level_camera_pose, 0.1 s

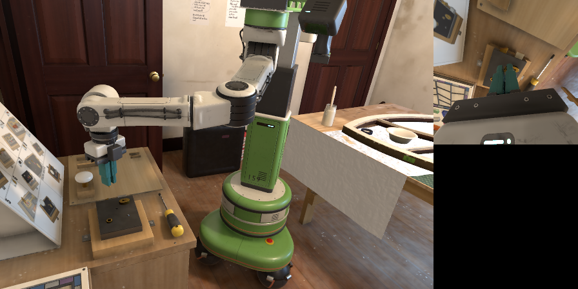R -264 469 703, 1 100 0, 54 0 84, 8. Base. Camera 592, 4 43 90, 100 -8 0
R434617426501600500554500584008 B500500500

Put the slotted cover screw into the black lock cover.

R440623419500600500524500597000
